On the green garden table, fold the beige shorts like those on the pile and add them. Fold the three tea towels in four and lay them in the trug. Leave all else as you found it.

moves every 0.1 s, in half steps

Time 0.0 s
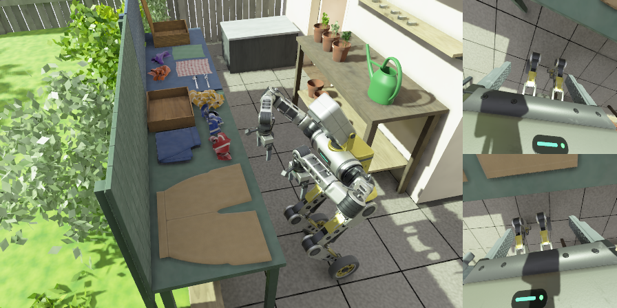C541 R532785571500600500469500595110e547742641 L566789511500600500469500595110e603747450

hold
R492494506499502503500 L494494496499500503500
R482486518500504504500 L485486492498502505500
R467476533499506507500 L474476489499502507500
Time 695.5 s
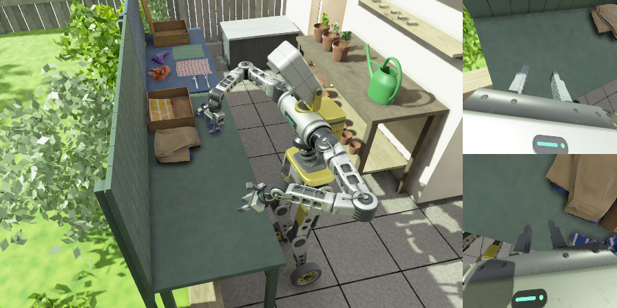C541 R463772608479598501430484570034e513718668 L499766469435571528534494594045e602721427

R501524551515532494500
R502524553515530494500
R501524554522526500500
R499524555528520506500
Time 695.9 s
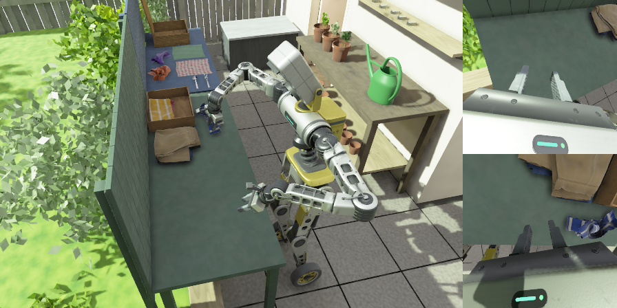C541 R463777619483596520446474580034e513719668 L499766469435571528534494594045e602721427

R499526555530516509500
R499526555530516509500
R499530555530518509500
R499532555530518509500e487504493
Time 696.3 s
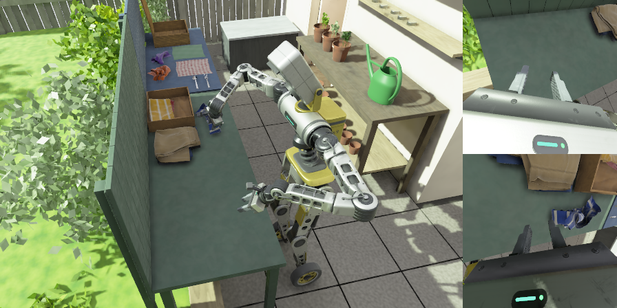C541 R463784631480588543459453578034e513721667 L499766469435571528534494594045e602721427

R501532554531516509500
R501532554531516509500
R501536554530516509500
R501538554530518509500
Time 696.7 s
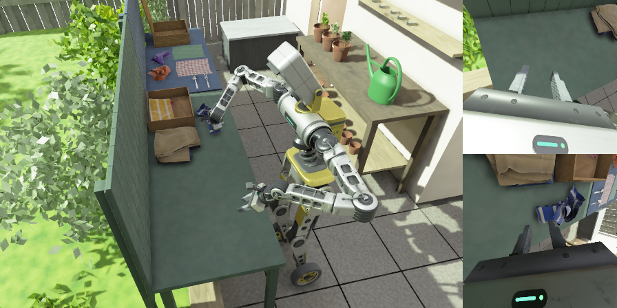C541 R463791643481575564472434569034e510723665 L499766469435571528534494594045e602722427

R501538551530518509500
R501538551530516509500
R502540553530516509500
R502540553530516509500
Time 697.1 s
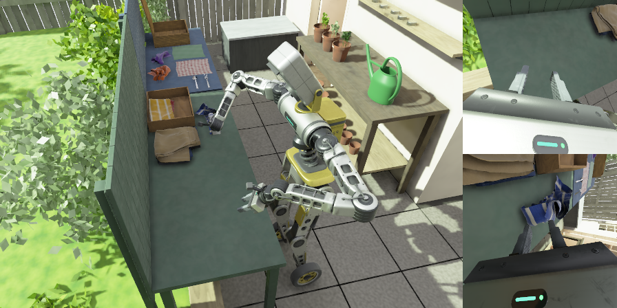C541 R463800654486557581486418555034e505728661 L499766469435571528534494594045e602722427

R501540551529516508500
R502540548529516508500
R501534538524514508500e480526470
R500524527516510505500
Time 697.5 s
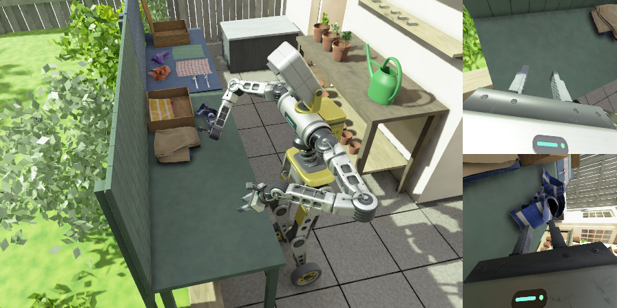C541 R464807664493539592496408539034e501735654 L499766469435571528534494594045e602722427

R500512513508504503500
hold
hold
hold
R499502507
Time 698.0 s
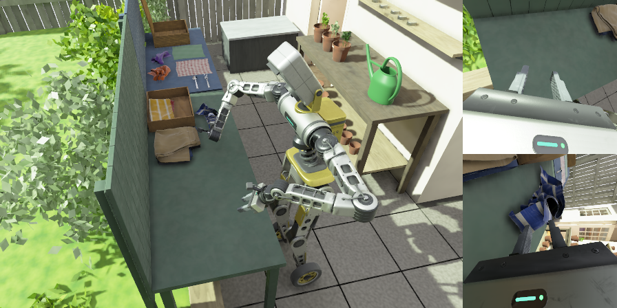C541 R464808665493537593497407537034e500736653 L499766469435571528534494594045e602722427

R498504517
R499506528498502501500
R498506535
R497506538
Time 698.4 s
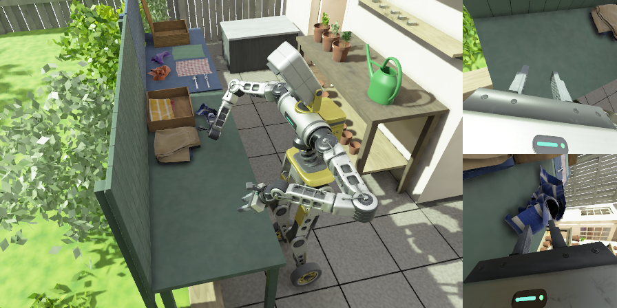C541 R463810670494538592498407538034e501736655 L499766469435571528534494594045e602722427

R497504538
R497502538
R497500538
R498500530
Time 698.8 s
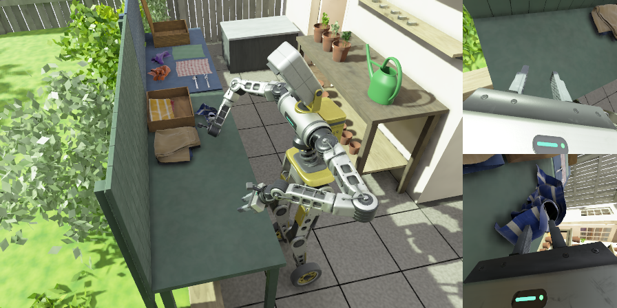C541 R462810678494538592498407538034e504735657 L499766469435571528534494594045e602722427

R500500522
hold
R499500503
hold
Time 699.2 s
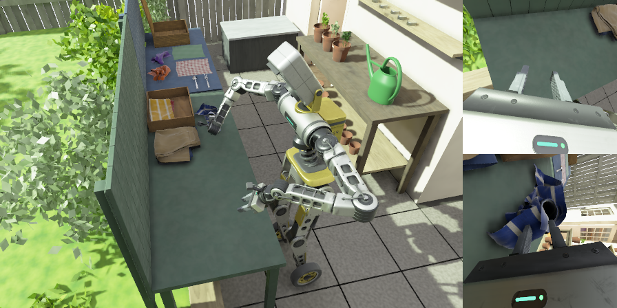C541 R462810681494538592498408538034e505735658 L499766469435571528534494594045e602722427

R500500500500500500488
hold
R500500500
hold
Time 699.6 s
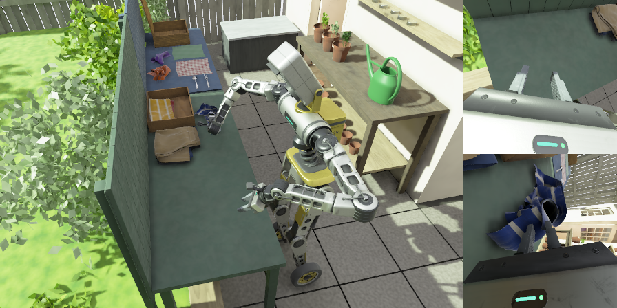C541 R462810681494538592498408538022e505735658 L499766469435571528534494594045e602722427

R500500500500500500490
hold
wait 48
R500500500500500500494
R500500500500500500494
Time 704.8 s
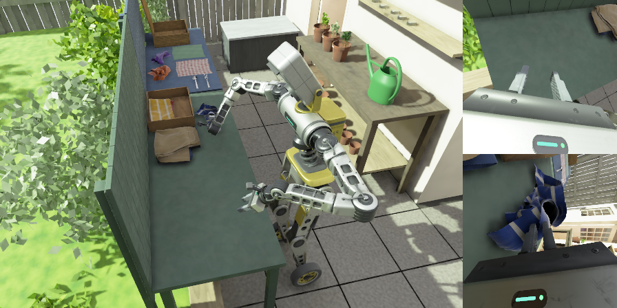C541 R462810681494538592498408538002e505735658 L499766469435571528534494594045e602722427

R500500500500500500495
hold
hold
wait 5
R502488499496498502500
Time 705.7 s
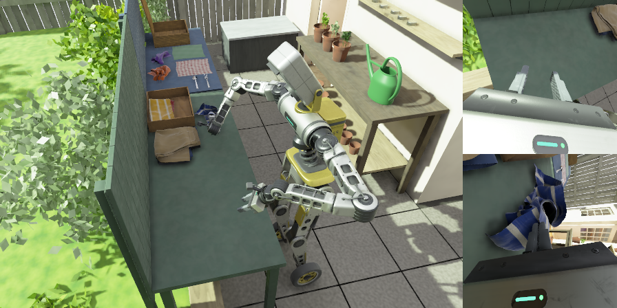C541 R462810681494538592498408538002e505735658 L499766469435571528534494594045e602722427

R504474498490496503500
R506456499482496505500
R506444499478496505500
R506438499476494506500
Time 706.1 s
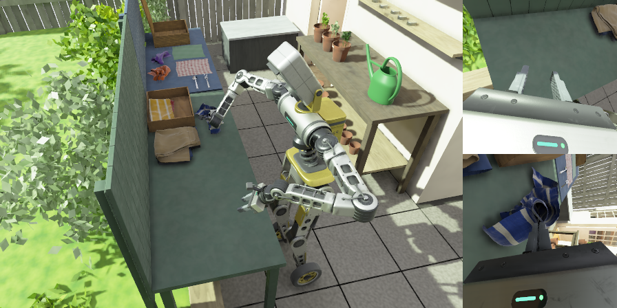C541 R463801681490548587499413549002e513728667 L499766469435571528534494594045e602722427

R507438496474494507500
R506440495474494507500
R504440491476494506500
R503440489476496506500
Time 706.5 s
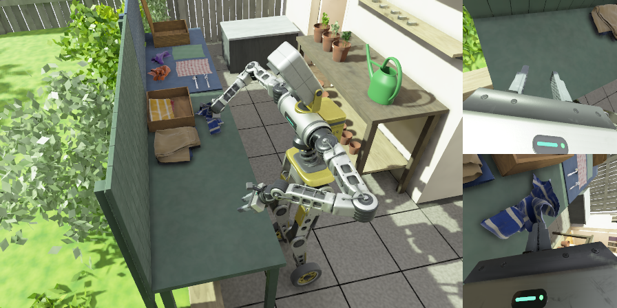C541 R465788680483563575500424564002e527722675 L499766469435571528534494594045e602722427

R502440490476496506500
R501438488479494507500
R502438483480494508500
R503440476481496507500
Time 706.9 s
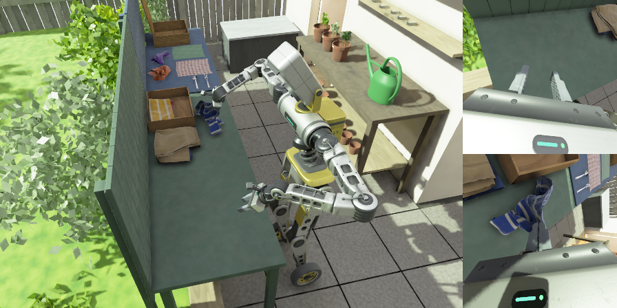C541 R465775677477574563501436576002e538720679 L499766469435571528534494594045e602722427

R503442471483496506500e527506504
R504442469483496506500e519510502
R505444466482496505500
R506444463482496505500
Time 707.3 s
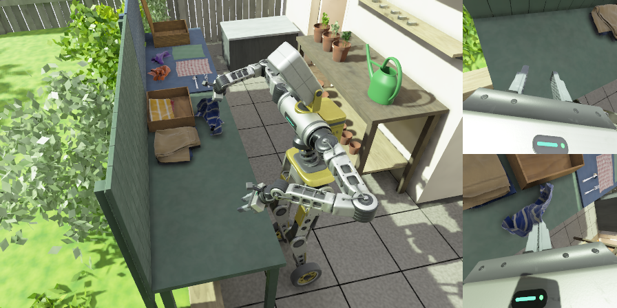C541 R466762670471581552501446584002e543721680 L499766469435571528534494594045e602722427

R505446461483496506500
R506446459483496506500
R506448459483496506500
R505448457483496506500
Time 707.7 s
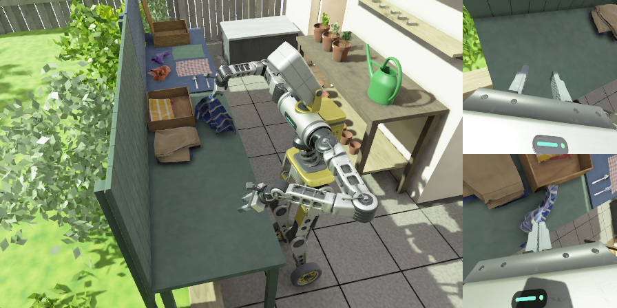C541 R468750661466585540500458591001e543721680 L499766469435571528534494594045e602722427

R506450454483496506500
R507450452485496506500
R507452452487496505500
R506454450487496505500
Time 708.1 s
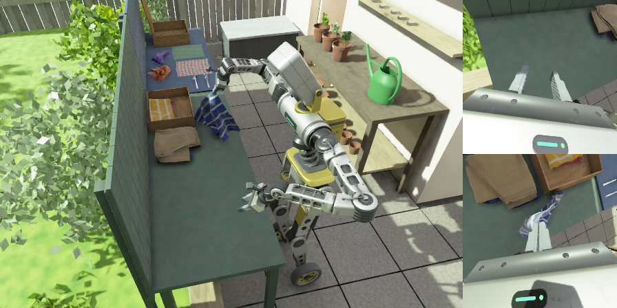C541 R469739651461587529499468595001e539720679 L499766469435571528534494594045e602722427

R507456447487496505500
R506458445487496505500
R506460445487498505500
R505460444487498505500
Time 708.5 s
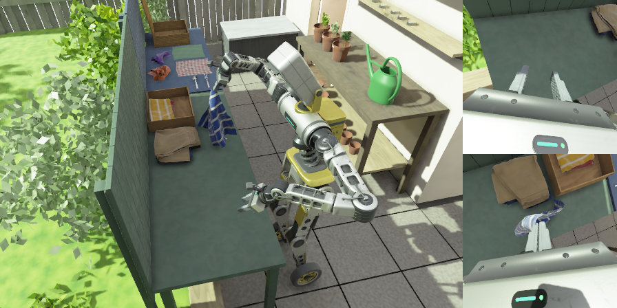C541 R470730639457588520498477597001e533717678 L499766469435571528534494594045e602722427

R506460443487496505500
R506462441488496504500
R504464442488496504500
R504464442487496505500e470472482
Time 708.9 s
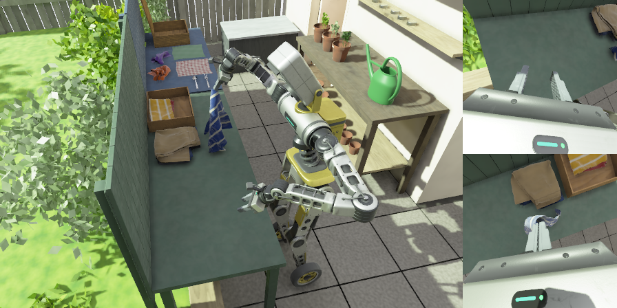C541 R472722627454588510496486599001e525713674 L499766469435571528534494594045e602722427

R504464442487498505500e473468482
R503464440488498504500
R502466438491498500500
R500466439492498497500
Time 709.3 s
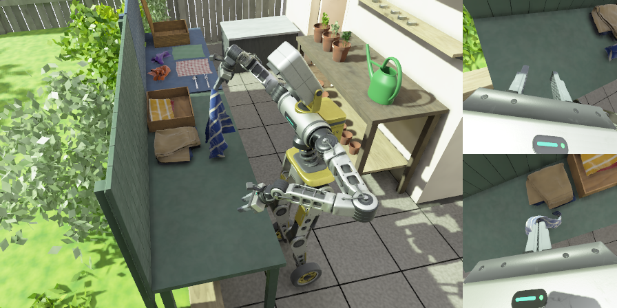C541 R472714614452588502494494600001e517706669 L499766469435571528534494594045e602722427

R501466441494498496500
R498468440494498496500
R497468438494498496500e475454464
R496470439494498496500e487446466
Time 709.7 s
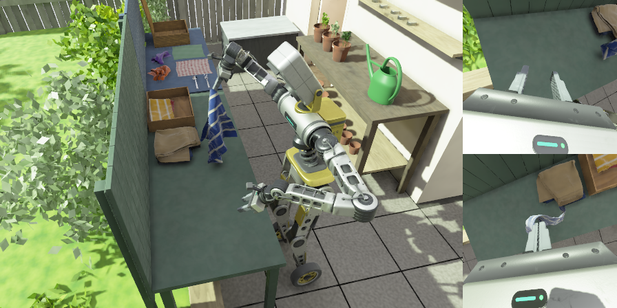C541 R472707600455589498493499600001e510697661 L499766469435571528534494594045e602722427

R496470439492498497500e492448468
R495472437492498497500e491452464
R493472438494498496500e486458460
R492474437494498496500e482466455
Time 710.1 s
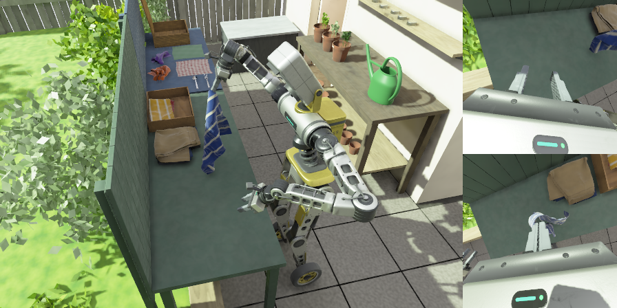C541 R471701587457590493492504600001e507687652 L499766469435571528534494594045e602722427

R494478436494498496500e481472454
R494480436494498496500e480474452
R494482436495498496500e481474449
R493484434497500495500e482474444
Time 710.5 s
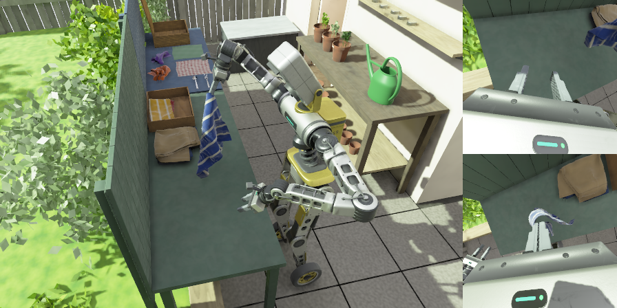C541 R470696573460591489491508599001e503680642 L499766469435571528534494594045e602722427

R493486434501500493500
R494486436503500492500
R494488436503500492500e497470437
R494488436501500493500e506466436
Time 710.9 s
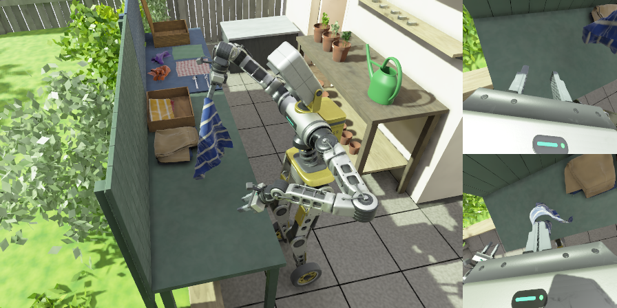C541 R468693559466594491492507599001e500674627 L499766469435571528534494594045e602722427

R494486436501500493500e504474433
R491490435501498493500e496484428
R489492436503500492500
R491494435503500492500
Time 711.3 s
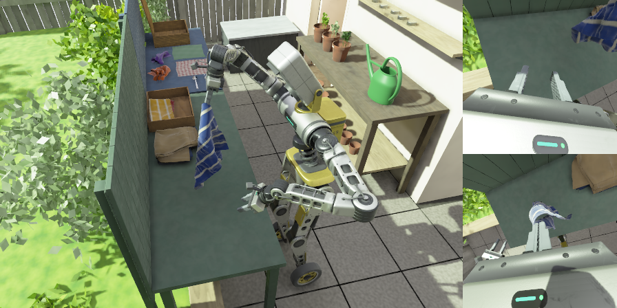C541 R466691545472596492492506600001e500670611 L499766469435571528534494594045e602722427

R492494437501500493500
R494496449502500495500
R495498464501500497500
R497500481
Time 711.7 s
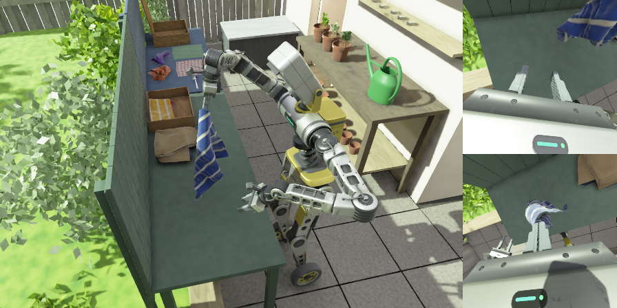C541 R465690534476597494492504600001e501670597 L499766469435571528534494594045e602722427

hold
hold
hold
hold
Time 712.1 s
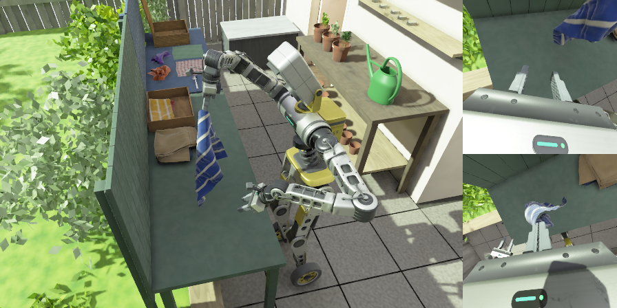C541 R465690533476597494492505600001e501670596 L499766469435571528534494594045e602722427

hold
hold
R500498500499500498500
hold
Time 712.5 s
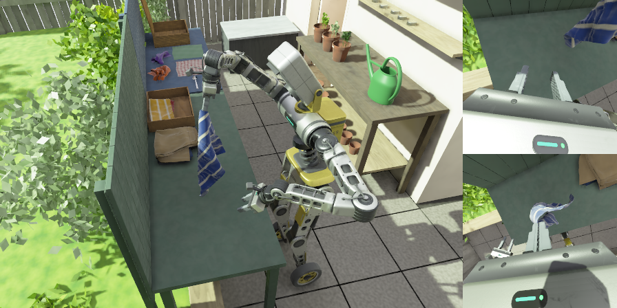C541 R465690533476597493492505600001e501670596 L499766469435571528534494594045e602722427

hold
hold
hold
hold
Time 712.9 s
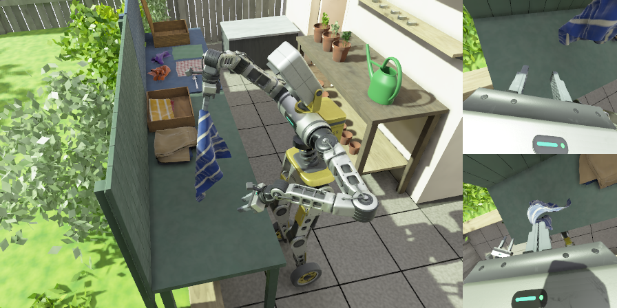C541 R465690533477597493492505600001e501670596 L499766469435571528534494594045e602722427

hold
hold
hold
R500500500
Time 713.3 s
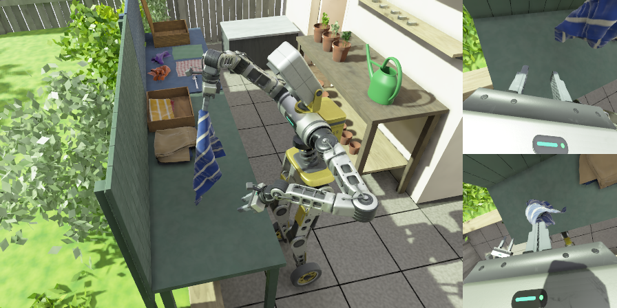C541 R465690533477597493492505600001e501670596 L499766469435571528534494594045e602722427

hold
hold
hold
hold
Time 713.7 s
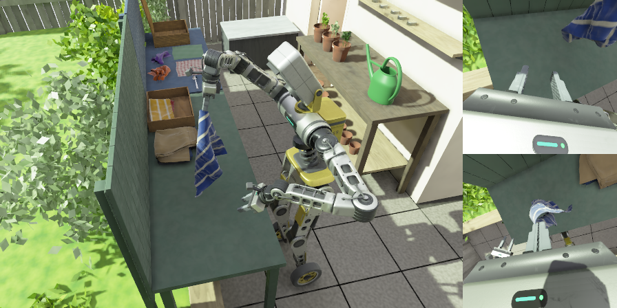C541 R465690533477597493492505600001e501670596 L499766469435571528534494594045e602722427

hold
hold
hold
hold
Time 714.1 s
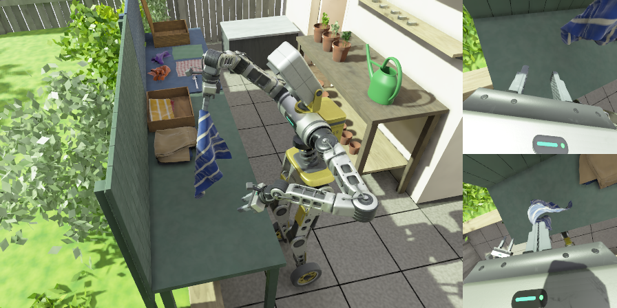C541 R465690533477597493492505600001e501670596 L499766469435571528534494594045e602722427

hold
hold
hold
hold
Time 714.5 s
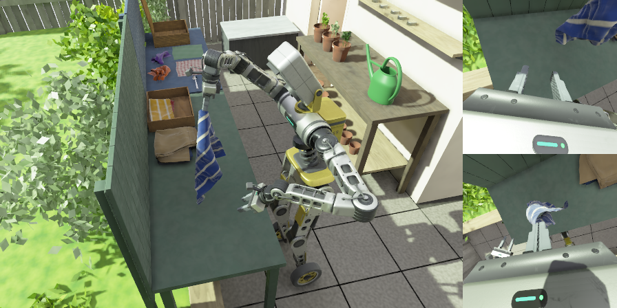C541 R465690533477597493492505600001e501670596 L499766469435571528534494594045e602722427

hold
hold
hold
hold
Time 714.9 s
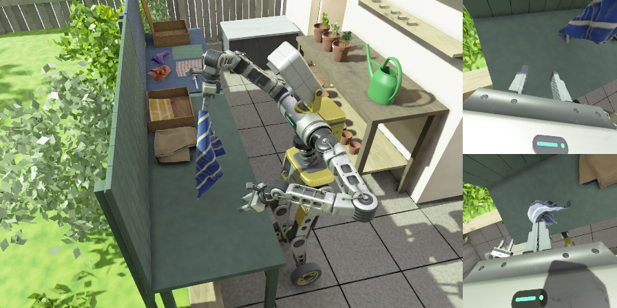C541 R465690533477597493492505600001e501670596 L499766469435571528534494594045e602722427

hold
hold
hold
hold
